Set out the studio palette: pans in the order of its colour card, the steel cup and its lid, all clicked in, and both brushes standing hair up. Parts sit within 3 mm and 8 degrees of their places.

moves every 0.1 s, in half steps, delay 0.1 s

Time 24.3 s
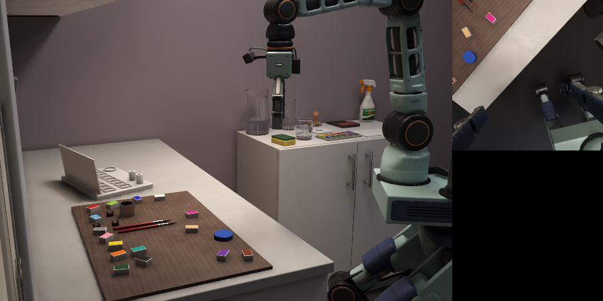C514 R535561559500600500514500599138e617483590

hold
B503498502
B511493509
B523487518
B534481527
B543476533
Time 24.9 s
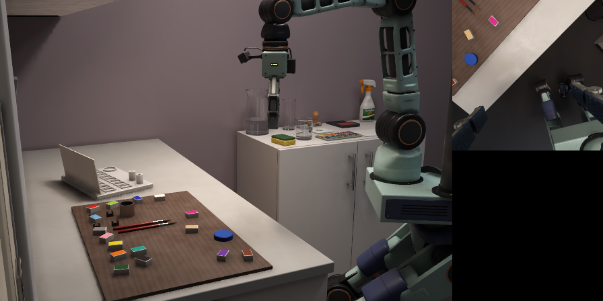C514 R529561560500600500509500600138e609483595

B549472538
B554470541
B555469543
B554470542
B549473538
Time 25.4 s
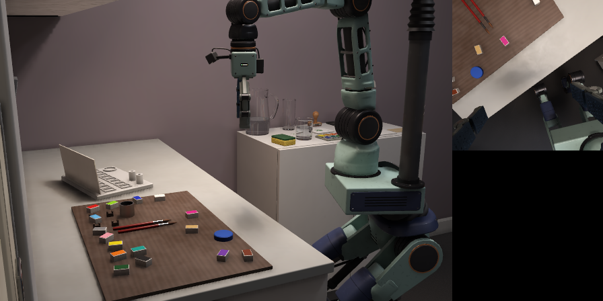C514 R510561563500600500495500600138e588483607

B544476534
B534480527
B524486519
B513492511
hold
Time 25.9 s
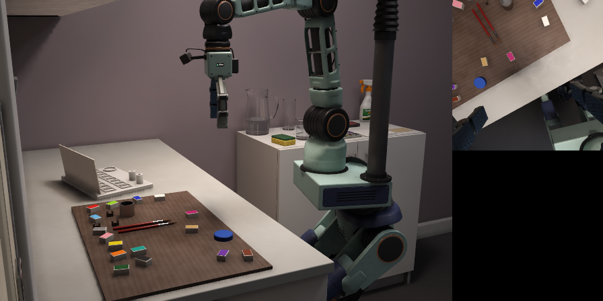C514 R496561563500600500485500599138e566483615

hold
hold
hold
hold
B502499500
B508496500
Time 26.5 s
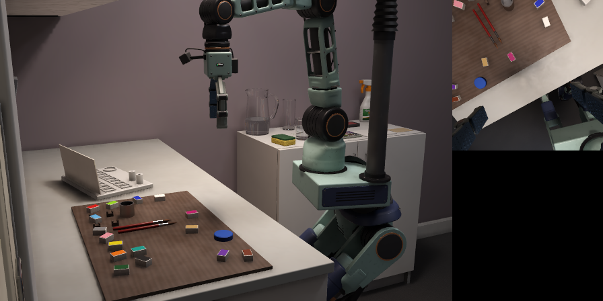C514 R497561563500600500485500599138e565483616

B513493500
B511493500
hold
hold
hold
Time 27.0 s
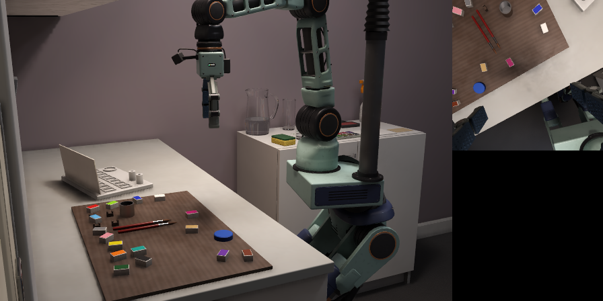C514 R492561565500600500485500599138e561483618

hold
R500498500500500500460
R499484502500500500460
R495472502500502500460
R483484508500508500460
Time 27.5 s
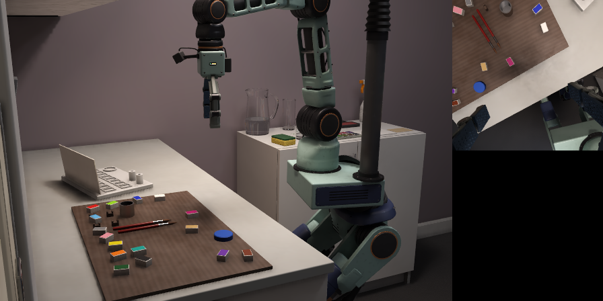C514 R492559565500600500485500599128e561483618

R470512513500516500460
R457536518500532500460
R453552523500546500460
R451560522500554500471
R453562523500560500500
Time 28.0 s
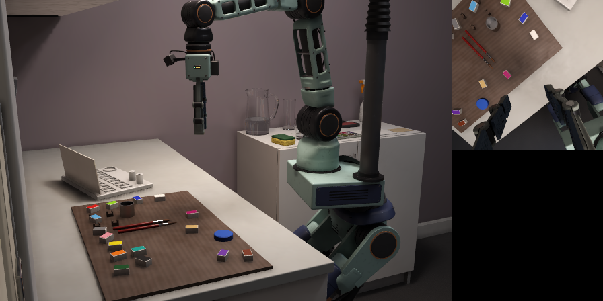C514 R482565569500600500514500599050e554485615

R453562523499562502500
R456560522499562502500
R456558520500562500500
R454562521500564500500
R454564521501562503500
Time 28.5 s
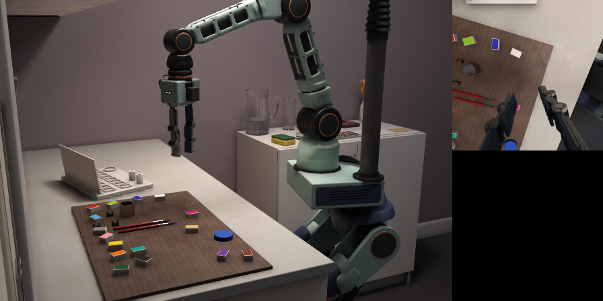C514 R469582575501600500567499574043e543488612

R454564521501560503500
R454564521499556502500
R456560522499548502500
R463548519500532500500
R473536512500516500500
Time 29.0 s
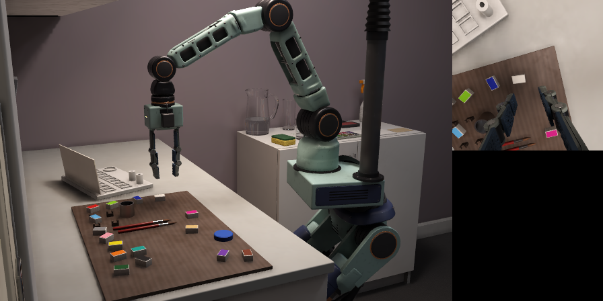C514 R458598581500600500594500535043e533493608

R483520508499506502500
hold
hold
hold
R499514502
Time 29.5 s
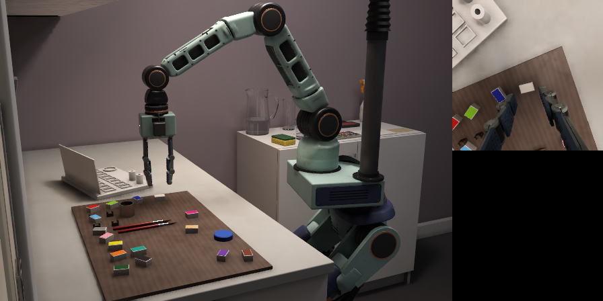C514 R454603582500600500596500528043e529495607

R498528506
R498538506
R501536503
R502530501501500503500
R500522500
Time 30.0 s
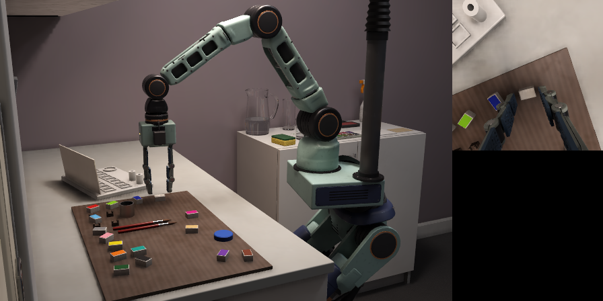C514 R454610583500600500596500528043e526497606

R500512500
hold
R500500500
hold
R500500500500500500476
hold
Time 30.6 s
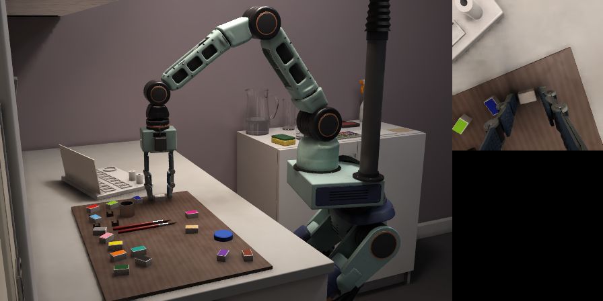C514 R454613583499600500596501528042e526498606

hold
hold
hold
hold
R500496500
